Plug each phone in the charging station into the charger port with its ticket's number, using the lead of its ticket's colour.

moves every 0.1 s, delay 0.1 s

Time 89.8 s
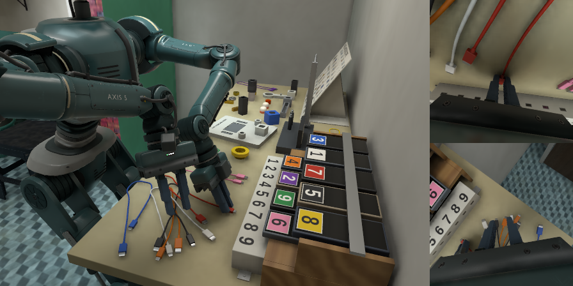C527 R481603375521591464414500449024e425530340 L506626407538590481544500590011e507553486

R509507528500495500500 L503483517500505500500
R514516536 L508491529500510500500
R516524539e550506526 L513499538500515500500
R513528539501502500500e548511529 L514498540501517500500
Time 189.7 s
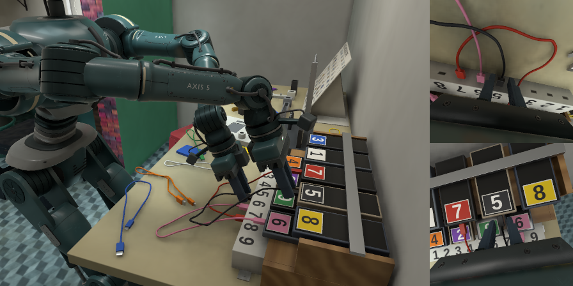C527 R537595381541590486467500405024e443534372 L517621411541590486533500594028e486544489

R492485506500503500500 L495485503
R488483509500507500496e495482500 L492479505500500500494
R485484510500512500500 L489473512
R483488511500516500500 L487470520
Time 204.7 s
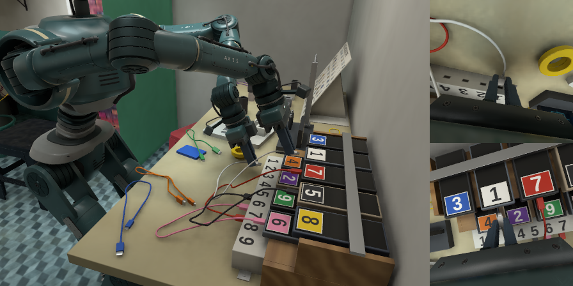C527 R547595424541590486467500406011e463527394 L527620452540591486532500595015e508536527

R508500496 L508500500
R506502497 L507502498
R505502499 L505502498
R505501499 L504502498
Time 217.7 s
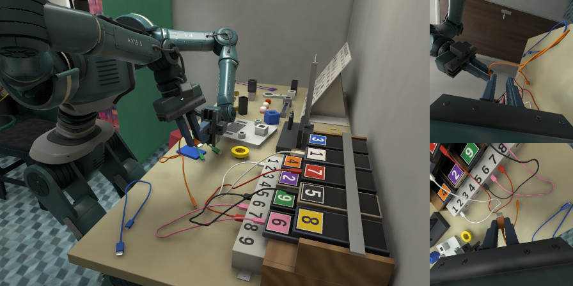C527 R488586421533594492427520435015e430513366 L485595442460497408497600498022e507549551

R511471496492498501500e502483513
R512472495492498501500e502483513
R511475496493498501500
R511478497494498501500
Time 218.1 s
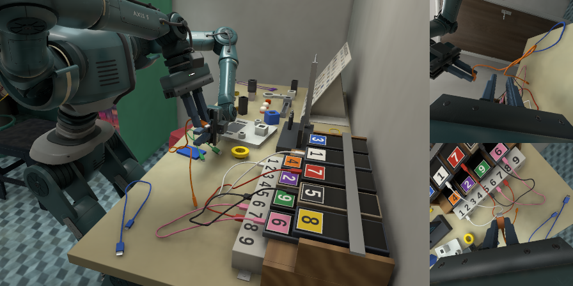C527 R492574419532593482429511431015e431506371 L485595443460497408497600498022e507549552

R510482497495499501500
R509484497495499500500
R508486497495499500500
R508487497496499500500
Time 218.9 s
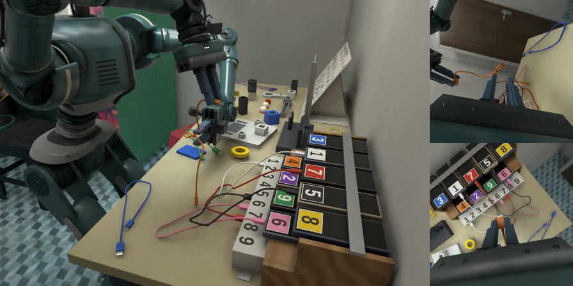C527 R499560417531591471431500427015e434500378 L485595443460497408497600498022e507549551

hold
hold
hold
hold
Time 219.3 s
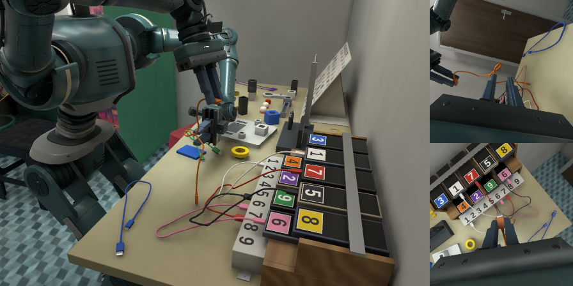C527 R499560417531591471431501427015e433500378 L485595443460497408497600498022e507549551

R500493500500498501500 L500501500502499503503e499504504
R500487501500495501500 L501502499505498507500e498506507
R500487502500491500500 L502502499508498510500
R500491502500487499500 L502503498510497513500
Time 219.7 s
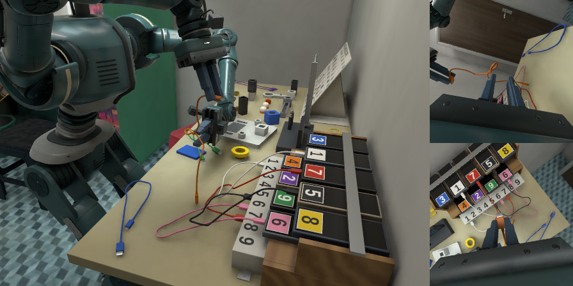C527 R499558417531591472434500425015e433500377 L485595443462498408492600501025e507550553

R499492503500485500500 L502503497511497514500
R499492504500484500500 L501504498511497514500e500496501
R499492504500484500500e490503494 L502503499511497513500e499498503
R498492504500484500500 L502503499511497514500
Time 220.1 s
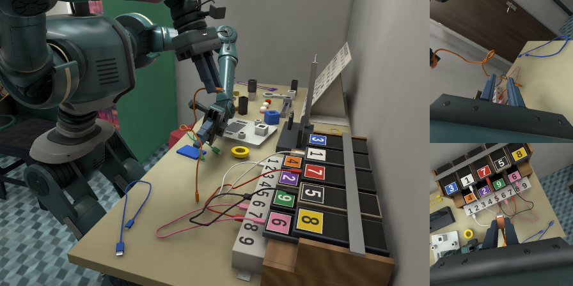C527 R499554419537591480451500413015e430501374 L486597442465506406473595516025e507548553

R497492505500484500500 L501502498510497514500
R497494505500484500500 L501503498510497513500
R497494505500483500500 L502504498511497513500e501490495
R497493506500483500500 L502503498511497514500e500494498
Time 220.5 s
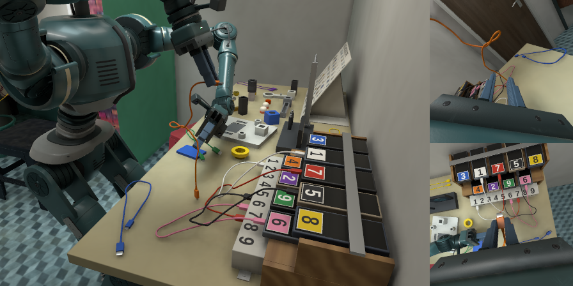C527 R498550421541591489474500403015e426503371 L487598441467514407453583529025e507544552

R496494507500484500500 L502503498511497514500
R495495506500484501500 L501503499511497514500
R495494506500484501500 L501502499510497514500
R495495507500484500500 L501503499510497513500e500490493
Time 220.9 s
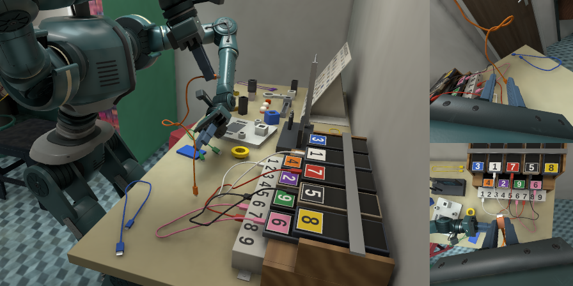C527 R496548423542591500500500400015e424506368 L488599440468523408435565539025e507540550

R496496507500485500500 L501503498511497513500
R496496506501487500500e497502496 L501503499511497514500e500488490
R497497504501490500500 L501503499511497514500
R497498503500493500500 L501503499511497514500e499488488
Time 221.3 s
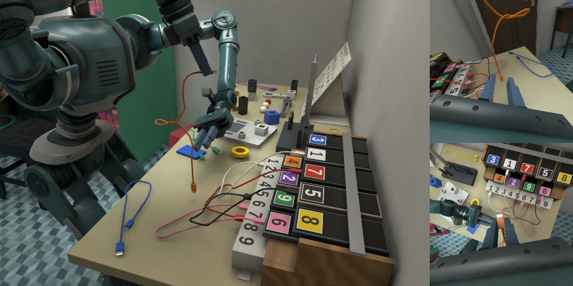C527 R494546426541591509522500402015e423508366 L488601440466531411422544545025e507534546

L501503498511497514500
R500500500500499500500 L501503499510496513500e499491490
R500500500 L500502499510497513500e499492491
L500502499509498512500
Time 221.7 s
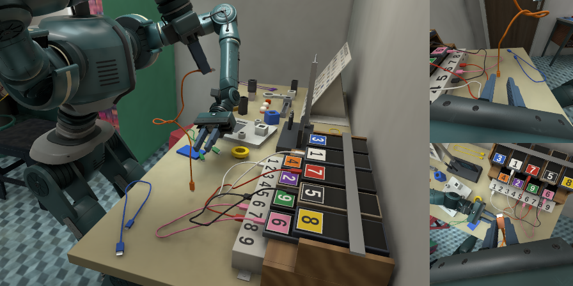C527 R493545427541591512528500404015e423508365 L488602440463538415413519546025e507529540

L500502499507498509500e498493490
L500502499505498506500
L501500500503499504500
hold
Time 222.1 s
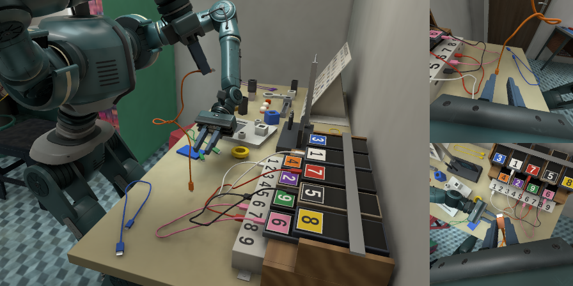C527 R493545427541591512528500404015e422508365 L488603439460542418411503545025e506526536

hold
hold
hold
hold
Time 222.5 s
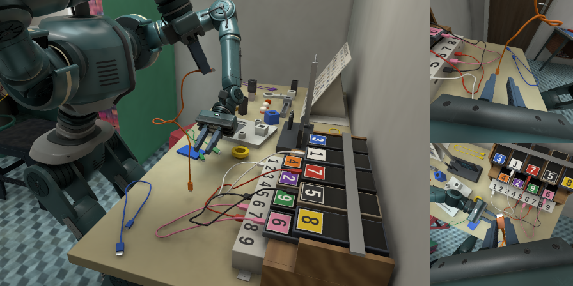C527 R493545427541591512528500404015e423508365 L489603439460542419410500544025e506525536

hold
hold
R500496500 L498502495
R500493500 L496505489501499499500
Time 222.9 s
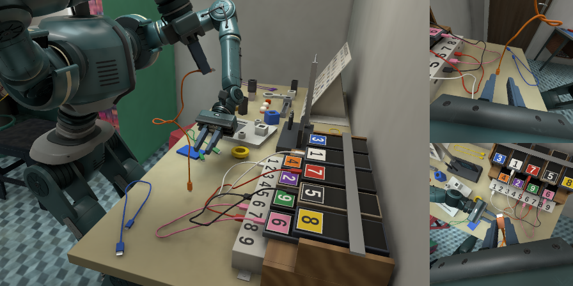C527 R493545427541591512528500404015e423508365 L489603439460542419410500544025e506525536

R500490500 L494507484502498499500
R500489500 L494507481502497499500
R500489500 L494507481502498499500
R500491500 L494507482502498499500
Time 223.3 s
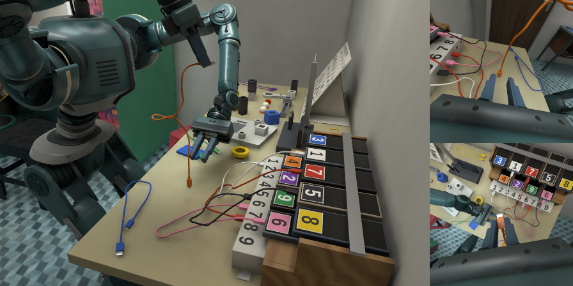C527 R493541427541591512528500404015e422507366 L486606432463545419409500542025e507528531

R500492500 L495506486
R500494500 L497504490501499500500
hold
R500499500 L499500499500499500500
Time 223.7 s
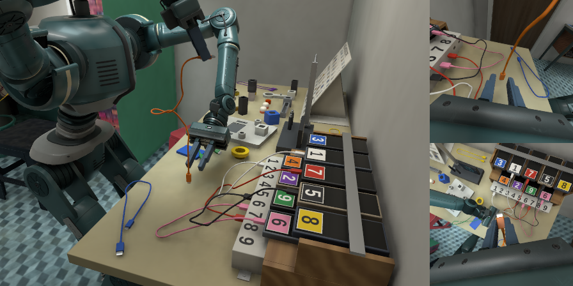C527 R493538427541591512528500404015e422506367 L484608426464547419408499540025e507531526

hold
L500500500
hold
hold
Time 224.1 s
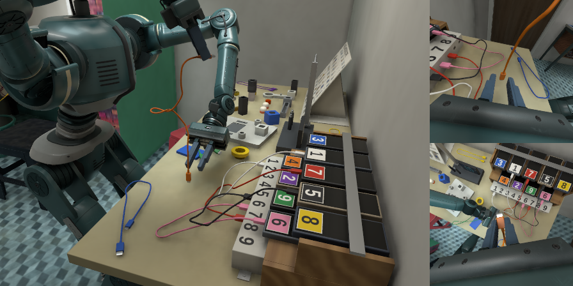C527 R493538427541591512528500404015e423506367 L484608426465547419408500540025e507532526

L498502498500497500495
L497504496500493500500
L495505494499491500500
L496506493499490500500
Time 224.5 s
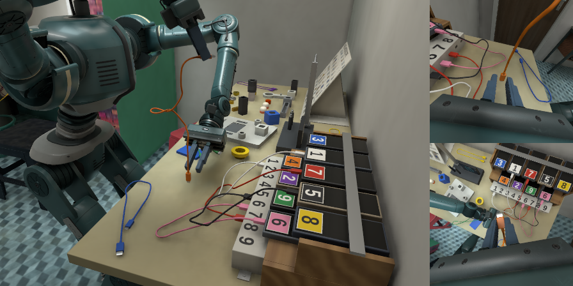C527 R493538427541590512528500404015e422506367 L483609425470547417406500533020e508536529

L497506494
L498505495500498500500
L498503495
L499502496
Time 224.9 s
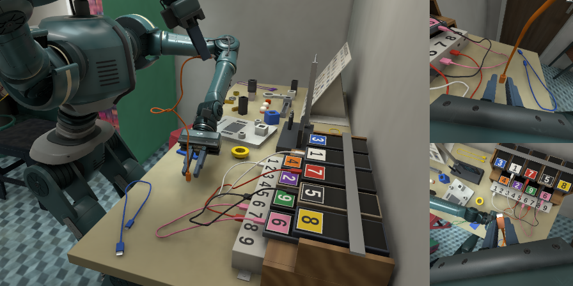C527 R493538427541591512528500404015e423506367 L481612422476546414404500527020e509553536

hold
hold
L500500500500500500480
hold
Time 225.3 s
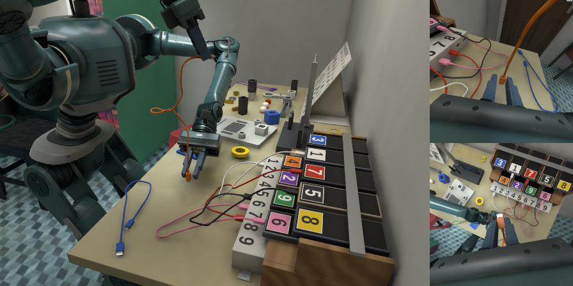C527 R493538427541591512528500404015e423506367 L481612421476546414404500527020e509554535

hold
hold
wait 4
Le499508504
hold
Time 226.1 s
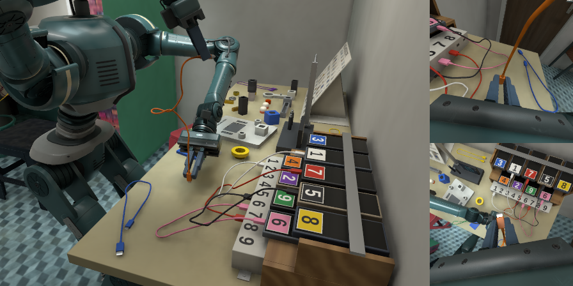C527 R493538427541591512528500404015e423506367 L481612421476546414404500527011e509554535

L500501501e498515508
Le496523510
L499501501501500501500e494529513
Le492531511
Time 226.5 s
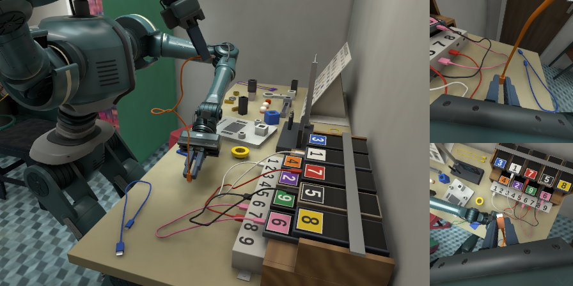C527 R493538427541591512528500404015e422506367 L481612421476546414404500527011e508561538

L500501500e489534510
L501501500500500499500e488532508
R499502498 L502499501500500497500e493518505
R498503496500502500500 L503497501501501494500e499503501
